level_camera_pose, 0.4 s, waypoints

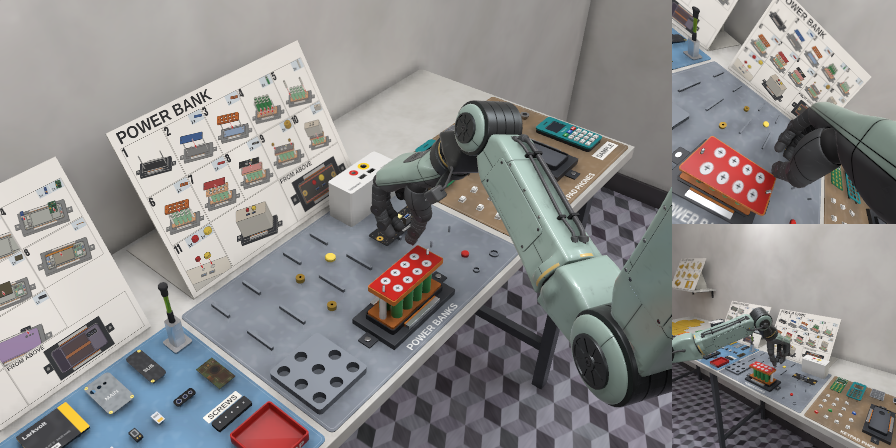R 85 734 874, 2 100 1, -74 0 67, 16, tips 20 39 149, 30 74 150, 8 74 150, -13 48 80. Base. Camera 1665, -2 64 77, 100 3 0
R521683468502600501426500567016t500500500i500500500m500500500r500500500 B500500500

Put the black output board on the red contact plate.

R524692500500600500426500567015
